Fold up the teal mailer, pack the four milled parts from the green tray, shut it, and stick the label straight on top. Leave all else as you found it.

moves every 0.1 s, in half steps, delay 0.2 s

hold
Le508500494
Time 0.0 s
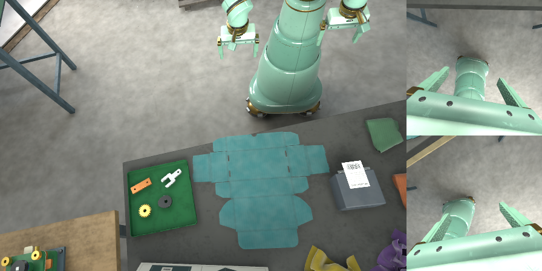C565 R506692413501600499400501505110e528639483 L592690416500600500400500503110e633637475

Le522498484
Le528498480
hold
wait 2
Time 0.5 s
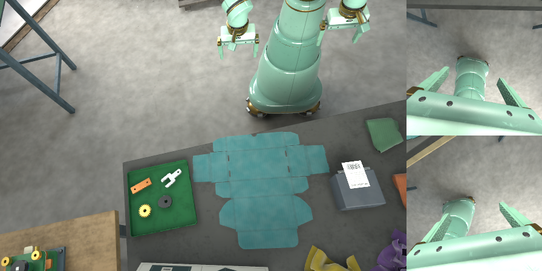C565 R506693413501600499400501505110e528639483 L592690415500600500400500504110e637637472

hold
B503496501
B506491503
B510486506
L497500500 B514481508
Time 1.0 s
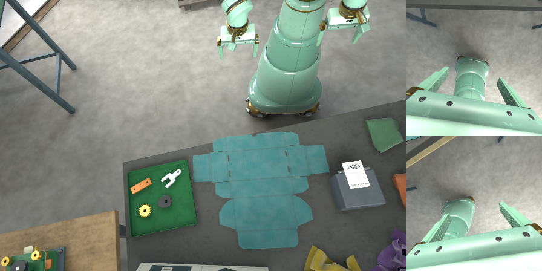C565 R506692412500600499400500504110e528639482 L592690415500600500400500503110e637637471

B517477509
B520472510
B523468512
B526465514
B528461515
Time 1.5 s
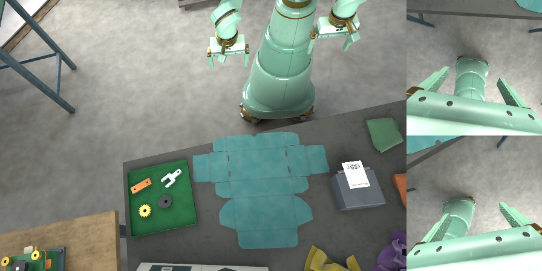C565 R496692401500600499400500501110e517639473 L582690407500600500400500500110e626637465

B530459516
B531458516
B532456517
B533455517
B533456517
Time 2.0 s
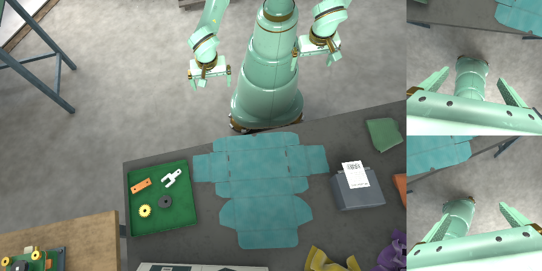C565 R479692380501600499400501495110e497639454 L564690391500600500400500494110e606637452

B531457517
R502498501 B530458516
B529460515
B527463514
B525467513
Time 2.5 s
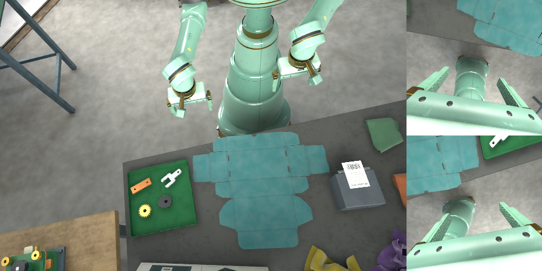C565 R463692356501600499401501489110e475639431 L547690373500600500401500487110e585637437

B522470511
B518474510
B515479508
B512484506
B508489504
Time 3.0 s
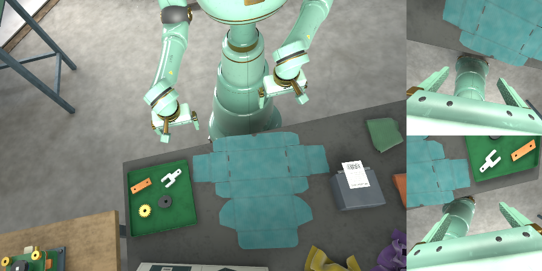C565 R452693339501600500401501484110e461639414 L536690359500600500401500483110e570637424

hold
hold
hold
hold
hold
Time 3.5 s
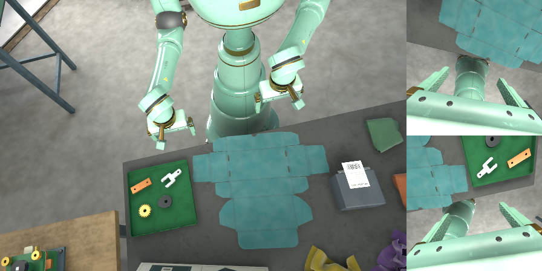C565 R450692336501600500401501483110e457639408 L534690356500600500402500482110e566637421

hold
hold
hold
R500498500
R494500495497494503500
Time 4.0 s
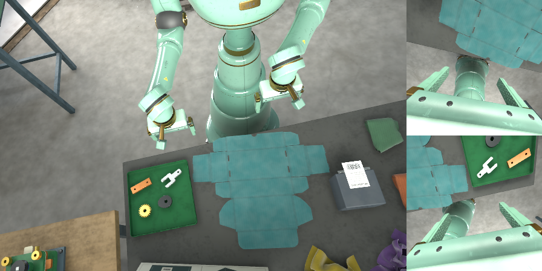C565 R450692336501600500401501483110e457639409 L534690356500600500402500482110e566637421

R486500485495484509500
R478496476491474513500
R469492465489464519500
R463490454486452525500e488498489
R458486442485442532500e488498489
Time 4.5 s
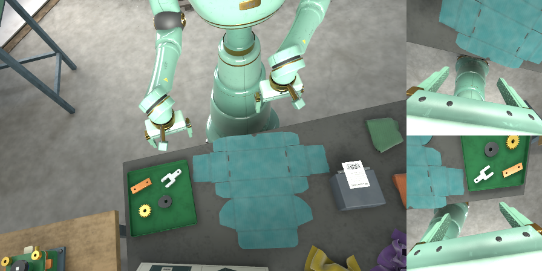C565 R446692331493600494405492469110e455639408 L534690356500600500402500482110e566637421

R454478431483434541500e482498487
R453468420482426548500e478498486
R458458411484418555500e476496485
R465448403486412562500e475494483
R475436398486408570500e472494484
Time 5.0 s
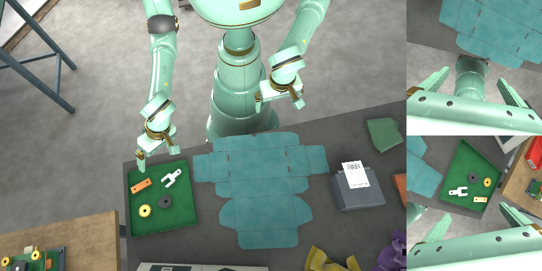C565 R434686313468589468450456426110e450638404 L534690356500600500402500482110e566637421

R487428396489404580500e469494484
R506420396488404590500e466492481
R523416401488404599500e466490481
R541416411489404607500e463488481
R563418422485406612500e462486480
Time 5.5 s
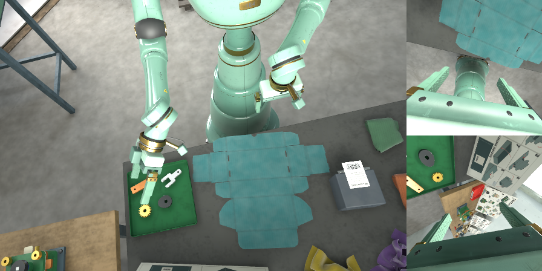C565 R431667285461554426560454435110e442636398 L534690356500600500402500482110e566637421

R586422435480408615500e464482477
R620420445472410614500e466476465
R664406452462406605500e471466445
R697394465455404591500
R702396487452408580500
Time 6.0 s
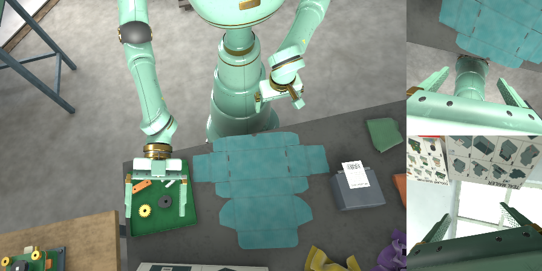C565 R455645265504513401589545510110e433631391 L533690356500600500402500482110e566637421

R677420513453414573500e486432419
R640448534458420570500
R597470544459428568500
R558492546462434565500e482426445
R527508542467438562500e481424452
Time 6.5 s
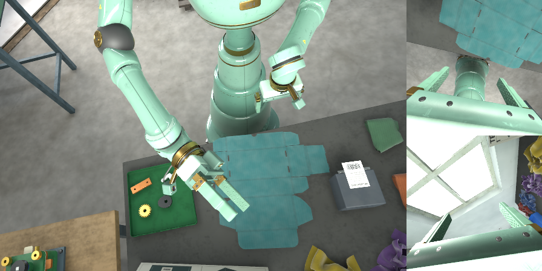C565 R501623266571504430514597521110e428615370 L534690356500600500402500482110e566637421

R498514536473446559500e482428460
R477520530477452554500e484434470
R462518525479458548500e484438476
R453516520484466542500e485444481
R449514516487472536500e485450484
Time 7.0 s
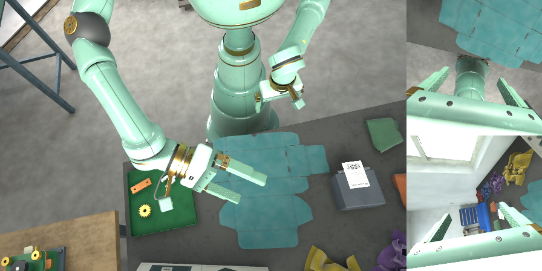C565 R504627276587535466458590485110e423596359 L534690356500600500402500482110e566637421

R451510510491476529500
R457506507495482524500
R468504506496488517500
R482502505498492511500e498484496
R493500502e501488496
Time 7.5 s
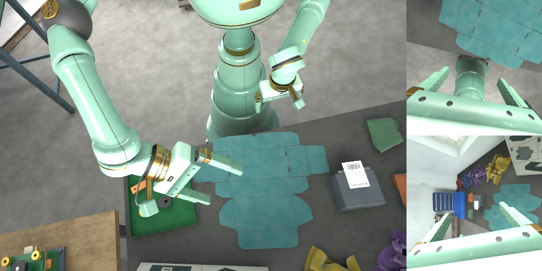C565 R491630279580557480440572466110e419585355 L534690356500600500402500482110e566637421

hold
hold
hold
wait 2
R502498483498500499460 L502468491497528503500
R501502469498498499460e546514487 L503436481492554506497
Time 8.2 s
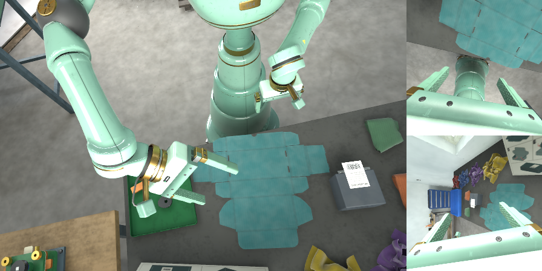C565 R489630279578560482438570464110e419583355 L534690356500600500402500482110e566637421

R504526477500498500460e549530492 L504426477491562508500
R502550491500500500460e540538500 L504428477492564506500
R500538497500502500460e523526501 L503428479492564506500
R499512502500502500470e506510500 L501426477492564506497
R499500502 L503426479492564506500
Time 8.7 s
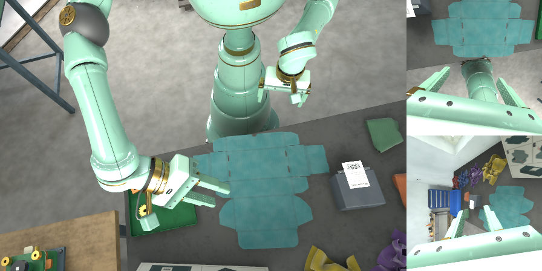C565 R490636274579559482439570463030e428589353 L534675352494600495404495526107e571636417

L504426477492564506500
L504428474492564506500e548464441
L504428474492562506500e572446430
L505430476493562508500e570436431
L505434476493562508496e547442443
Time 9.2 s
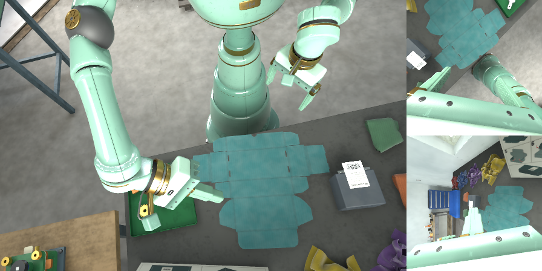C565 R490637274579559482439570463000e429590353 L535655345484598493438495578104e578630405

L503454476493556508500e525458459
L501476477495546506500e510474474
L503490484496532505500
L502496491497520503500
L501498496499510502500
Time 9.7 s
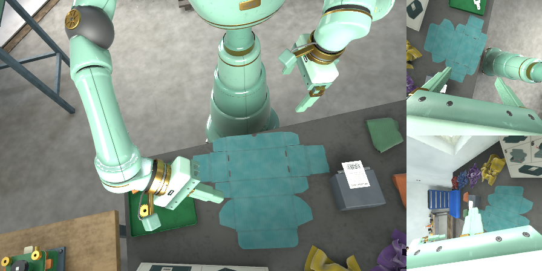C565 R490637274579559482439570463000e429590353 L536640338476597498488499599100e589617391

hold
L499498502
hold
hold
hold
R502502501 L500502500
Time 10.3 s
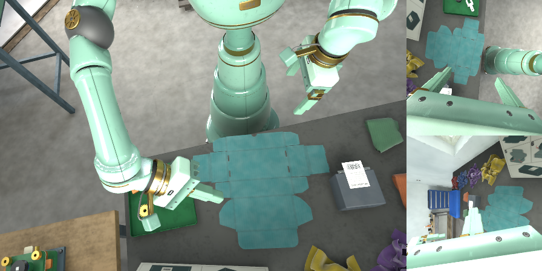C565 R490637274579559482439570463000e429590353 L536640337474597499497500600100e589616391

R500506500e504514501 L500508500e515496495
R500514500e503528503 L500516503e528494490
R500524500e503536503 L502524501e529502488
R502532501e502544501 L500530500e525512490
R502540501e502550501 L502538501e522520490
R502546501e504554501 L502544501e519524493
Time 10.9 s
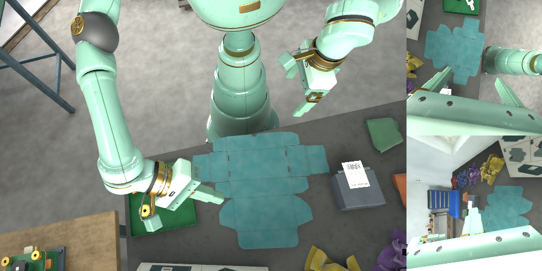C565 R490641274579559482439570463000e430595354 L536644337474597499497500600100e593616389

R500548500e506552502 L500548500e517526493
R499546502e503550500 L502546501e514528493
R499540502e500548500 L502540501e511530494
R500536500e498544499 L499538502e509530492
R500538500e498546499 L499538502e509530492
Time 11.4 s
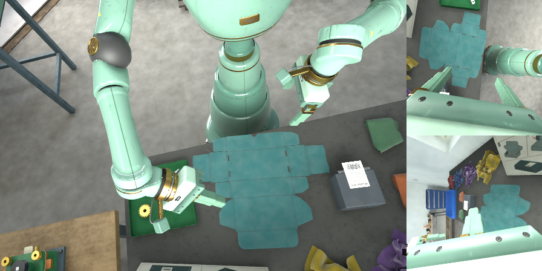C565 R490654274579559482439570463000e431609354 L536656337474597499497500600100e598623387

R499538502e496546499 L502538501e509530492
R500536503e494544500 L502536501e509530492
R502536501e496544499 L502536501e507530492
R500540500e498546499 L500538500e507532492
R500538500e498546499 L500538500e508532491
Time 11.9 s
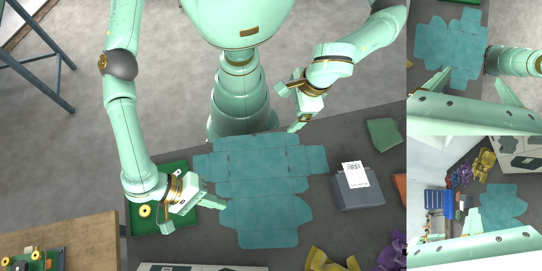C565 R490664274579559482439570463000e430622354 L536667337474597499497500600100e601631386

R502538501e496546499 L502538501e508532491
R499536502e494544498 L499536502e508532491
R499536502e496544499 L499536502e508532491
R502536501e496544499 L502538501e508532491
R502536501e496546499 L502538501e508532491
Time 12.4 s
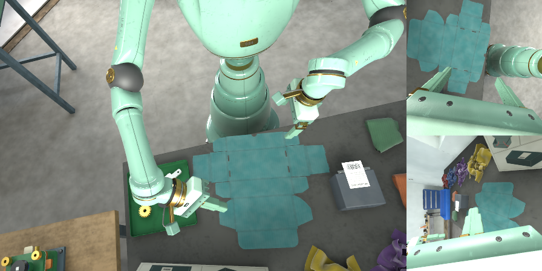C565 R490675274579559482439570463000e429635354 L536678337474597499497500600100e603640384

R500536500e496546499 L500536500e506532490
R499540502e496546499 L500538500e506532490
R499538502e494544498 L499538502e508532491
R502534501e494544498 L499534502e506532490
R502536501e495544496 L502536501e506532490
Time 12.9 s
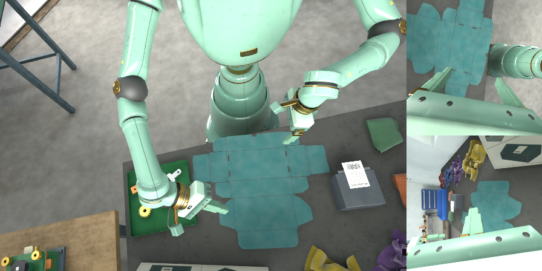C565 R490686274578559482439570464000e427647354 L536688337474597499498500600100e605649382

R500538503e495546496 L502538501e508532491
R499538502e494544498 L500538500e506532490
R500536500e495544496 L500536500501500498500e508530488
R500536500e495544496 L500536503e508530488
R502534501e493544496 L500536503e509530489
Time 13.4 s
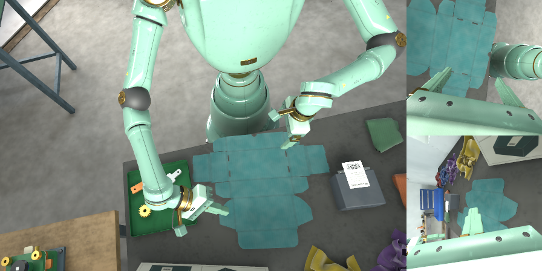C565 R490697274578559482439570464000e425660354 L536699337474597499497500600100e608658379

R500534503e493544496 L500536500e511530488
R500534503e493546496 L500534500e511528488
R500532500e493544496 L500532503e512528486
R500526500e491544495 L502528501e513524485
R499518502e491536495 L500520500e512516486
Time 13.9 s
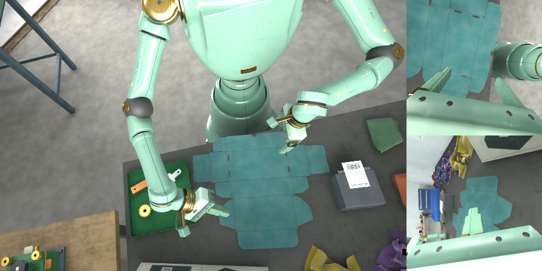C565 R490707274578559482439570464000e423672353 L536709337475597500497500600100e610666376

R500510503e496522499 L499510502e509504489
Le507496495
R500500503
hold
hold
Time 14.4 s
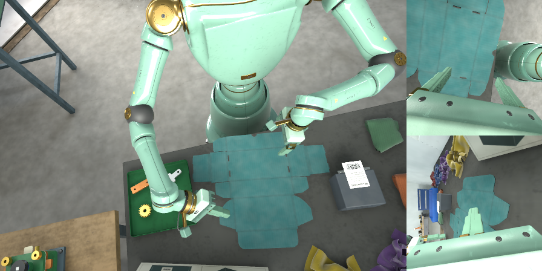C565 R490711274578559482439570463000e421680353 L536714337474597500497500600100e612669373

hold
R504500477 L483532498499498502500
R509502453499498502500 L467566495
R512502444 L467580495
R512502450 L476578497
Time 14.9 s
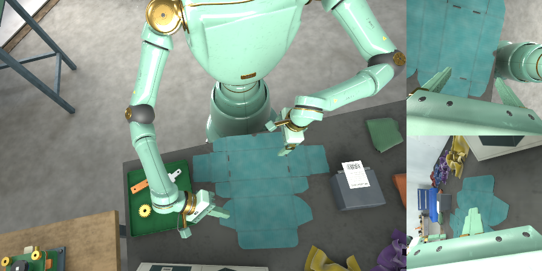C565 R490711272579559482439570463000e424679351 L534716337474597499497500600100e611671373

R507500471 L486556501
R502498491 L496530502
R498498499 L499516502
L500514500
L500512500
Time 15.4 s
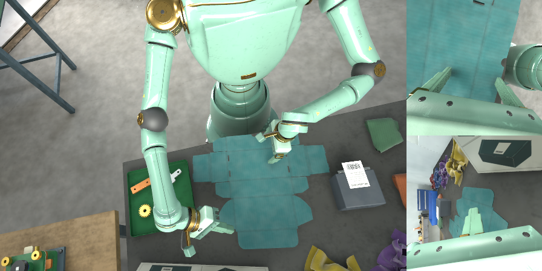C565 R492712262579559483439570463000e436673343 L529733336474597499497500600100e604680375

L502516501
hold
hold
hold
L502512510500496500500
L505510518500494500500
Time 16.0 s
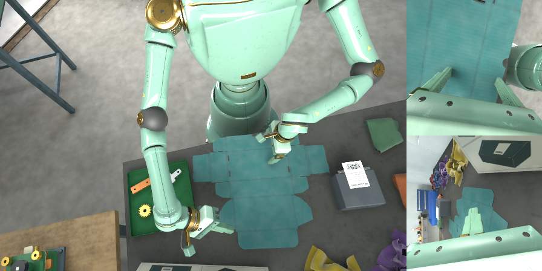C565 R492712262578560482439570463000e436673343 L529734336474596499497500600100e604681376

L509510532500492500500
L514510542500488500500
L514510544498486499500
L511510542500488497500
L509510535501492498500
